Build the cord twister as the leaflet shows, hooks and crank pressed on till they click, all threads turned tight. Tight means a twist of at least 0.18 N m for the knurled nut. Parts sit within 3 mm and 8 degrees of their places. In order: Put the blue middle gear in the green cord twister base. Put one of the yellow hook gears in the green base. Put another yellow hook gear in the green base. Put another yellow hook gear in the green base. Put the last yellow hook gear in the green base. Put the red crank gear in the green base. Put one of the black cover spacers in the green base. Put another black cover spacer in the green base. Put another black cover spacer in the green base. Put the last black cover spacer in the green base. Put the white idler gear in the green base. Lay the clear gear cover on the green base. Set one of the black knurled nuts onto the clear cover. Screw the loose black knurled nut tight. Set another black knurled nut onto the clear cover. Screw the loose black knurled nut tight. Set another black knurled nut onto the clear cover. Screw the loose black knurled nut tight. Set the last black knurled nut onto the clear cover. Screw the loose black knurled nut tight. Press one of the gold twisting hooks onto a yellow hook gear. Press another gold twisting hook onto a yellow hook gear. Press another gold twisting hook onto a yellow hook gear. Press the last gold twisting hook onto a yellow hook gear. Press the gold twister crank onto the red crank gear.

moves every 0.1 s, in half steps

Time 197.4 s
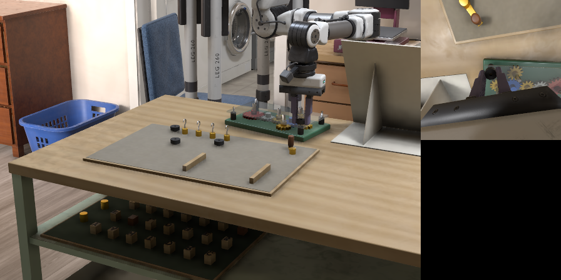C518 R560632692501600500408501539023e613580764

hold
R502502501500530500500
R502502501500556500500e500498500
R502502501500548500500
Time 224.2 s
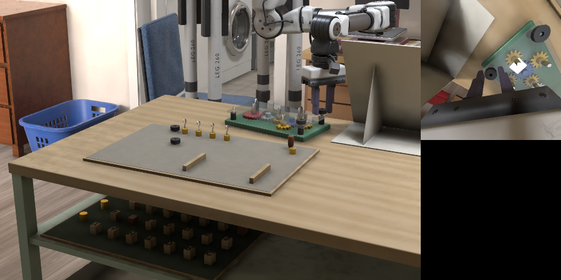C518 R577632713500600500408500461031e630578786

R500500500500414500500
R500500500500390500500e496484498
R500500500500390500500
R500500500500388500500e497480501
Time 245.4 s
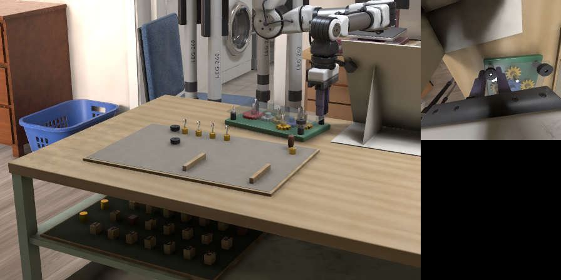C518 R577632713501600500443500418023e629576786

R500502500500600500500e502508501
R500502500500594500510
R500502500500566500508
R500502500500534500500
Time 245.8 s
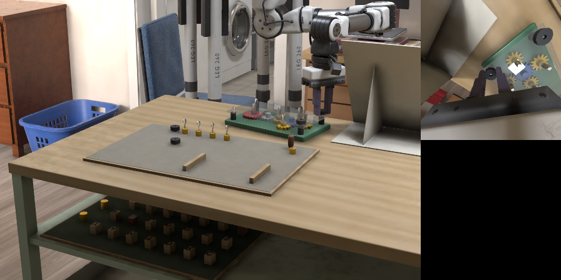C518 R577632713501600500409500460023e630578786

R500502500500512500500
hold
hold
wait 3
R500498500500458500500
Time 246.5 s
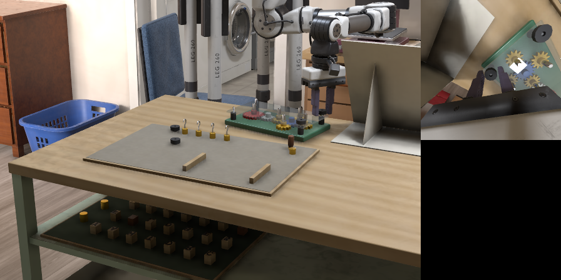C518 R577633713500600500407500462031e630578786

R500498500500414500500e499486502
R500500500500390500500
R500500500500388500500e497480501
R500500500500388500500
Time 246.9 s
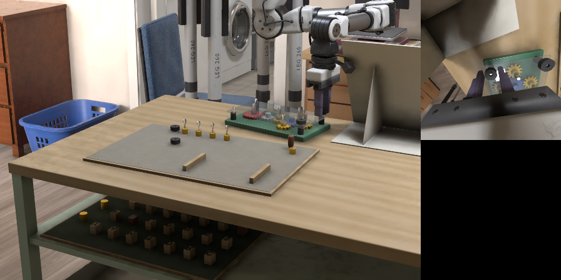C518 R577633713501600500441500419031e629576786

R500498500500388500500
R500500500500390500500e496484498
R500500500500396500469
R500500500500426500500
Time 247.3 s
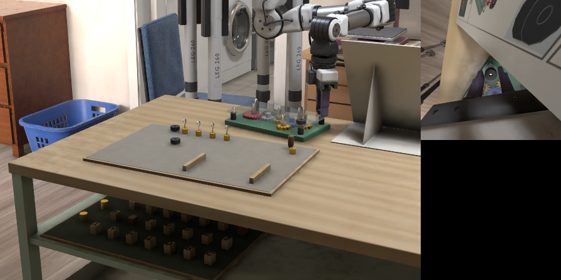C518 R577632713501600501522500402031e629573786

hold
R501500498500506500500
R500500500500532500500e500500500
R500500500500562500500
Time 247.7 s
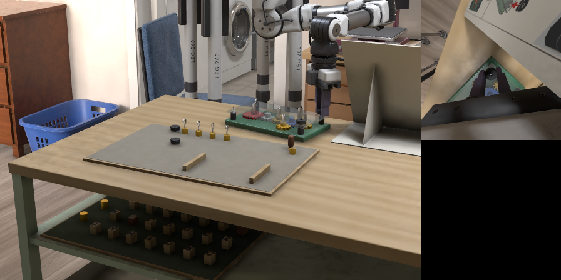C518 R577633713501600501528500404023e629573786

R500500500500586500500
R500500500500598500500e501512498
R500500500500600500500
R500500500500600500500
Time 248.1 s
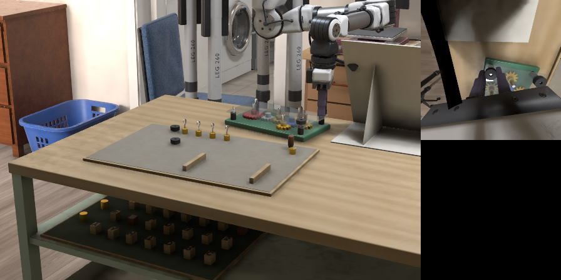C518 R577633713501600500466501406023e629575786

R500500500500600500500e502510501
R500500500500600500500
R500500500500594500510
R500500500500566500508
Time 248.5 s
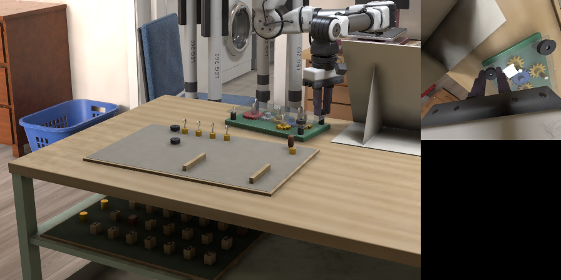C518 R577633713501600500415501448023e630578786

R500500500500534500500
R500500500500512500500
hold
hold
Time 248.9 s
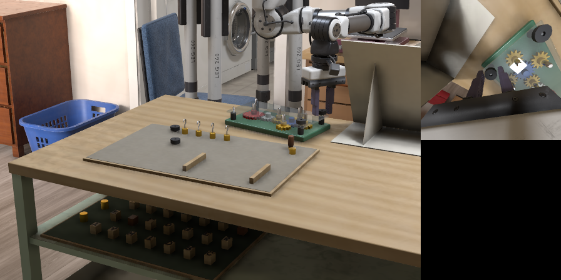C518 R577633713501600500408501462031e630579786

hold
hold
R500500500500464500500e501492503
R500500500500430500500
R500500500500410500500e499484502
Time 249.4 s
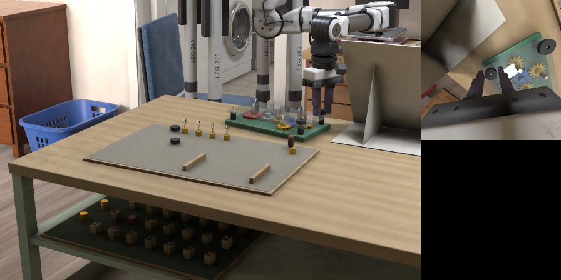C518 R577633713501600500423501436031e630578786

R500500500500408500500
R500500500500408500500
R500500500500408500500e499486502
R500500500500408500500
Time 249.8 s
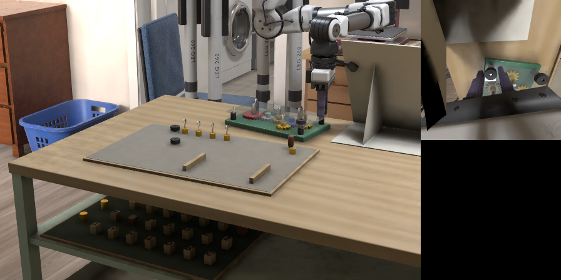C518 R577633713501600500476501403031e629576786

R501498498500414500469
R500500500500440500500
R500500500500472500500
R500500500500506500500e501496503
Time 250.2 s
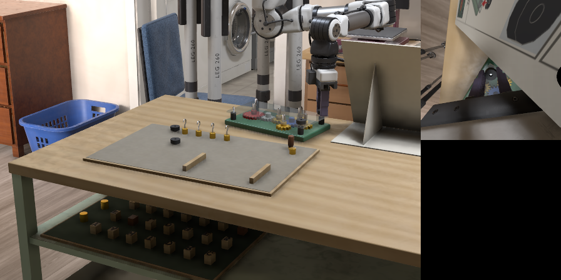C518 R577633713501600501511501401025e629574786

R500500500500532500500e501496503
R500500500500558500500
R500500500500576500500
R500500500500586500500e501512498
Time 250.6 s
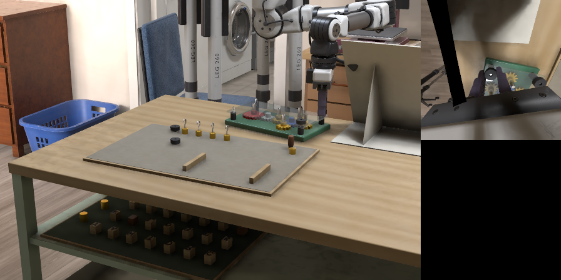C518 R577633713501600500470501405025e629575786

R500500500500582500500
R500500500500556500500
hold
hold
